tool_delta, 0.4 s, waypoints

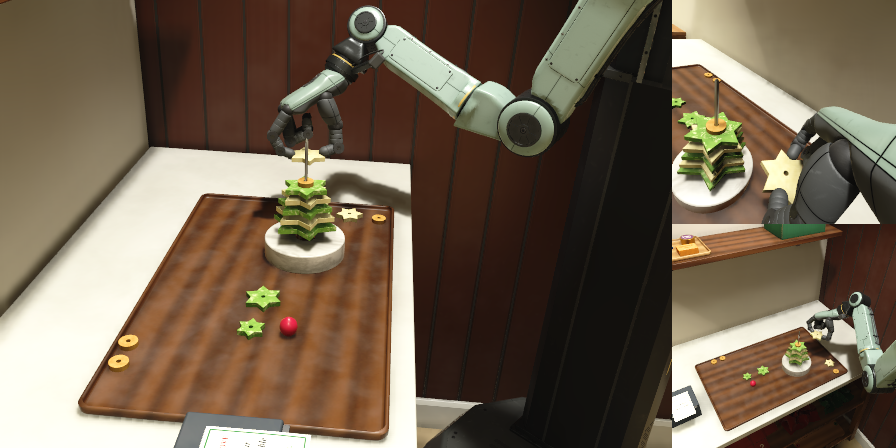R -34 489 1158, 5 96 -28, -98 -1 -20, 26, tips 22 25 129, 22 88 130, 8 54 75, -13 51 67. Base. Camera 624, 2 47 88, 100 -4 0

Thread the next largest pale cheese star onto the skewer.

R572514434498501509485t501505499i500496499m500500500r500500500 B500500500
